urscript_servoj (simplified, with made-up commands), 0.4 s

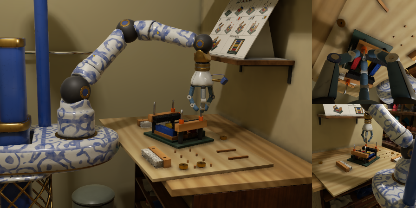R joints -38 47 -75 91 47 77 122, 539 -73 152, 2 0 -100, -96 -26 -2, 22, tips 0 -19 146, 16 9 146, -16 10 146. Torso joints 519. Base. Camera -7 -1385 445, 26 95 -20, 97 -26 3
servoj([-0.6636, 0.8138, -1.3174, 1.5964, 0.8195, 1.3525, 2.1234])
rq_move(215)
set_thumb([0.000, -0.019, 0.146])
set_index([0.016, 0.009, 0.146])
set_middle([-0.016, 0.010, 0.146])
set_torso([0.519])
set_base([0.000, 0.000, 0.0000])

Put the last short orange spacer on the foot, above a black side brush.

servoj([-0.7289, 0.7685, -1.3393, 1.5328, 0.7730, 1.4214, 2.1779])
rq_move(207)
set_thumb([0.000, -0.021, 0.146])
set_index([0.019, 0.011, 0.146])
set_middle([-0.018, 0.010, 0.146])
